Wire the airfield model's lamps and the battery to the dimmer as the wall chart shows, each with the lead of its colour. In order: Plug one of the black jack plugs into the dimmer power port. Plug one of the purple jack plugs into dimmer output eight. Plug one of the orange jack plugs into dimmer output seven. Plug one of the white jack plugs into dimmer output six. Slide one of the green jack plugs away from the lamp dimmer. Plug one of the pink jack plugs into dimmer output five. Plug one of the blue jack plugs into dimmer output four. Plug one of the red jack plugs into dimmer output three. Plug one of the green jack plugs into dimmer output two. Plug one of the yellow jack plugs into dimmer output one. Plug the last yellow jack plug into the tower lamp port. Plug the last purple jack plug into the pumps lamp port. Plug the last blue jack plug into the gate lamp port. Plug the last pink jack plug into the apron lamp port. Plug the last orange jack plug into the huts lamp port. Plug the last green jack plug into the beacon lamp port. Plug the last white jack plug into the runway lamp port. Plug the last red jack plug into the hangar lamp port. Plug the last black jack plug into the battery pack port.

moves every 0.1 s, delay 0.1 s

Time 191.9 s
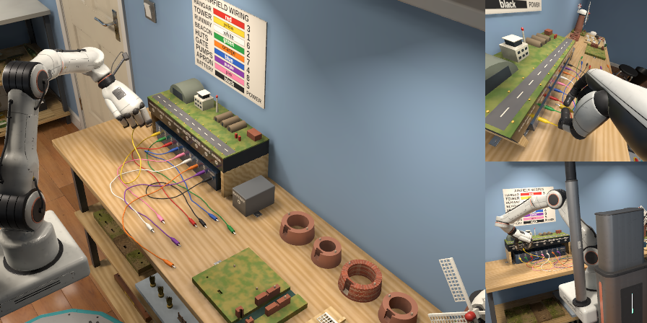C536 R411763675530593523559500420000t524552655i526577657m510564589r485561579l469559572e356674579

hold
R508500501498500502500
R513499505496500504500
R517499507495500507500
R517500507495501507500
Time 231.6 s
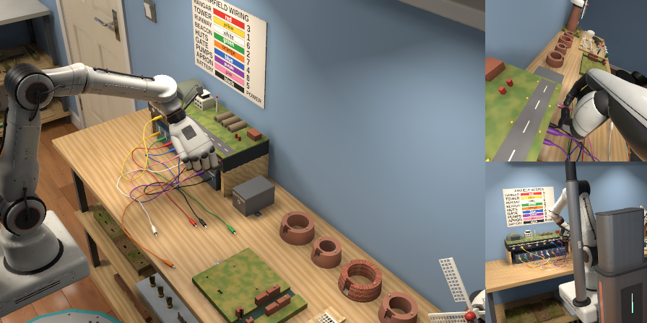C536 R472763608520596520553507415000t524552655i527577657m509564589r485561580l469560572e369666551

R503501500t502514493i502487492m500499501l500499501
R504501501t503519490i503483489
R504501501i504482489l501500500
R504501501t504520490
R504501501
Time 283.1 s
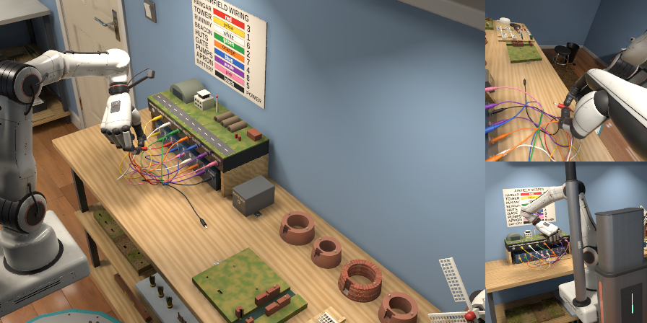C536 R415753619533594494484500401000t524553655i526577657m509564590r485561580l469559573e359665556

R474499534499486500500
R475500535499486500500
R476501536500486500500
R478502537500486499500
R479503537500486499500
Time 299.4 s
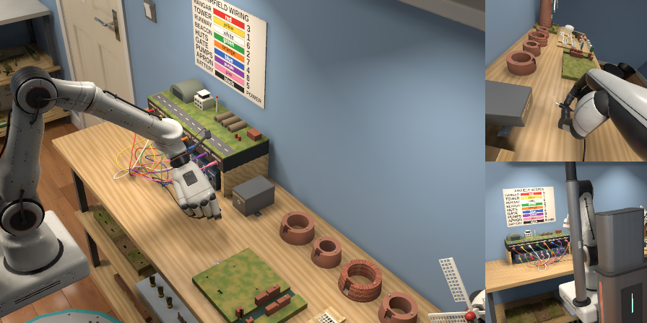C536 R478782573531594513538500407000t524552654i526578657m509564589r486561579l469560572e374666547

R505503504502485498500
R505504503502487498500
R506505503501491499500
R506507502501496500500
hold
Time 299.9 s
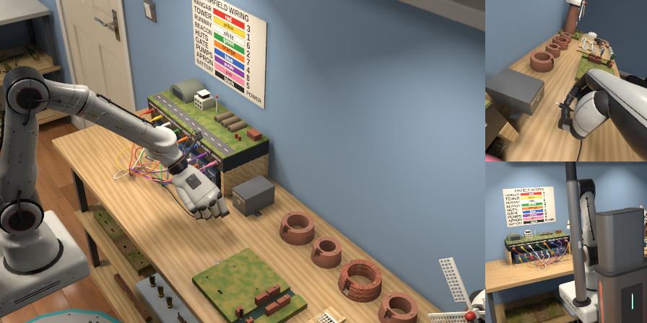C536 R481783576530593522559500419000t524552654i526578657m509564589r486561579l469560572e370665543

R502503500500500500500
hold
hold
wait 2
R501502498
hold
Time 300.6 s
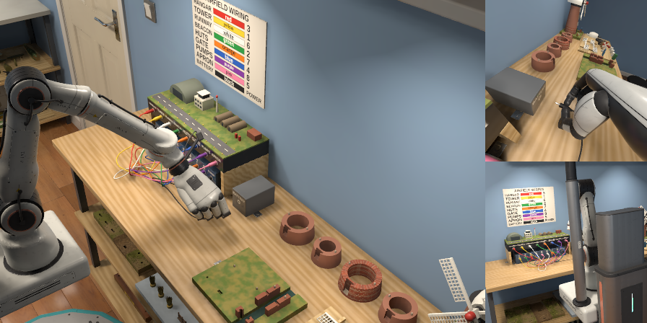C536 R481784576530593522559500419000t524552654i526578657m509564589r486561579l469560572e371665544

hold
hold
R504501502498500502500
R507501504497501504500
R509502506495501507500t502508497
R510502507494502509500
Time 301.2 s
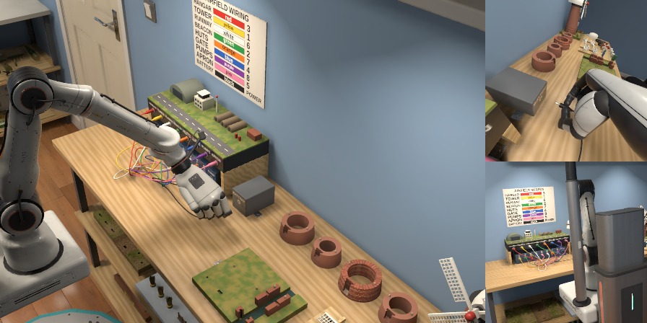C536 R483784577528594520558500419000t524552654i526578657m509564589r486561579l469560572e373666545

R511502508494502509500
R511502508494502509500
R510502507494502508500
R509502506495501507500
R508502505
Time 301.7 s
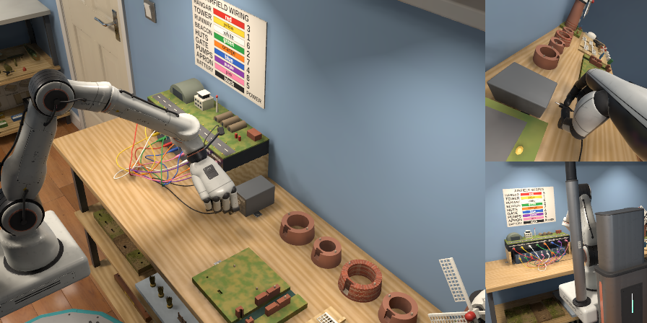C536 R487784580514599509555500417000t525552654i526578657m509564589r486561579l469560572e384671551

R507502504
R505502503
R505501502
R503501501
R503501500
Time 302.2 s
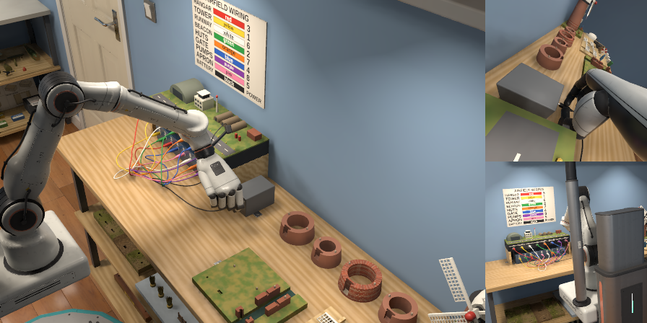C536 R490785583510599505555499416000t525552654i526578657m509564589r486561579l469560572e388674554

hold
hold
R501502500
hold
Rt503510495i502490494l501500501
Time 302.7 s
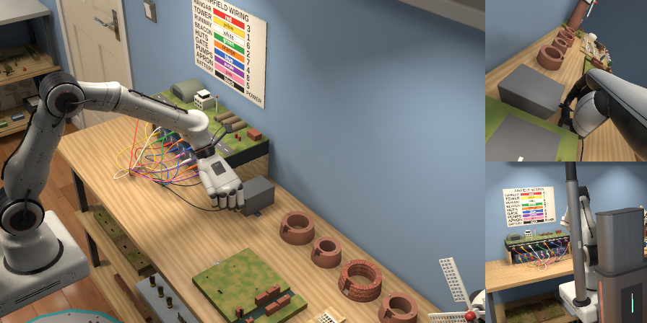C536 R491785583510599505555499416000t524552654i526578657m509564589r486561579l469560572e388674554

R503501501t503516492i503485491m500500501r500500501
R504501502t504518491i504483490
R504501502i504482490
R504501502t504518491m500500499r499500499
R503502501
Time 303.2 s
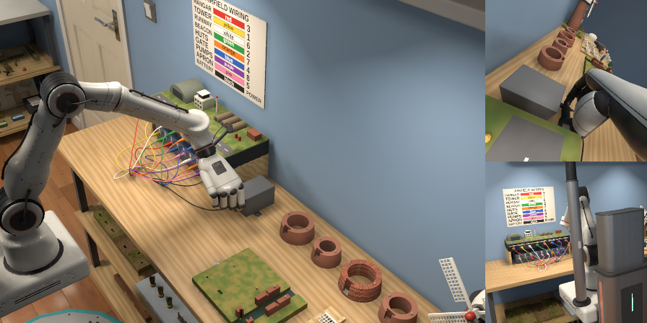C536 R491785583510599505555499416000t525553654i526578656m509564590r486561580l469560573e388674554

R503501502l500500499
R505501503
R506501504
R507501505
R507501506
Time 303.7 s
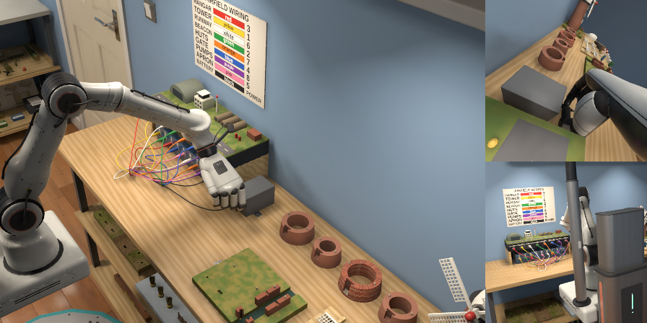C536 R492785584510599505554499416000t524553654i526578657m509564589r485561579l468560572e389675555

R507501506
R506502504
hold
Rt504517491i504482489r500501500
hold
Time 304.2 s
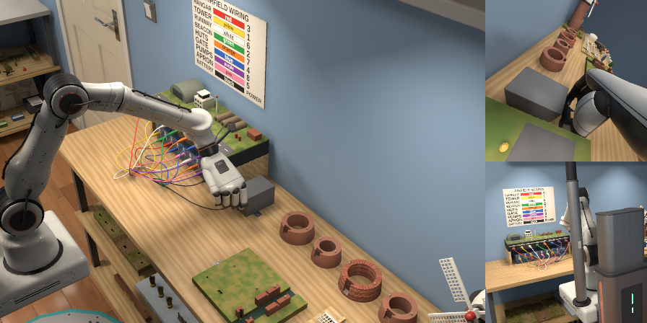C536 R493785585510599506554499416000t523554654i526578657m509564589r485561579l468560572e390675555

hold
R500501500t502509496i502490495
R497501498t501500500i500499500r500499500
R497502498t500499500i500501500
Rt499498500i500501500
Rt499498499i500502499
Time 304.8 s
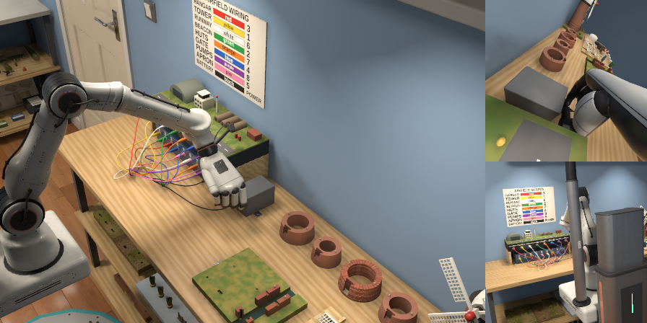C536 R493784584510599506555499416000t524552654i526580657m509564589r486560580l468560572e389675555

Rt500497499i500502499
R499502499t501492500i499510499m500499506r500499505l501498505
Rt501493501i499511499m500499508r500498505l501498504
Ri499507500m500499508r501496506l501497508
Ri499501501m500500509r500498508l500499505
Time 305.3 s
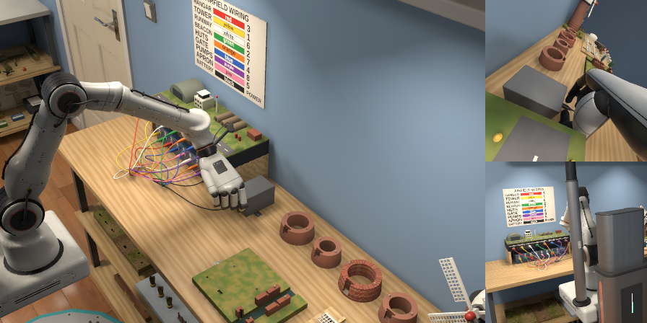C536 R492785584510599505555499416011t524544654i525591656m509563596r486558584l469557576e389674555

R499499498t500497500i499501500m500500508l500500504
R493493493t500492501i499507500m500499505r500501505l501500502
R487485490t500491501i499508499m500500503l501500502
R483475490i499506500r500500502l501500502
R481468492l500500502
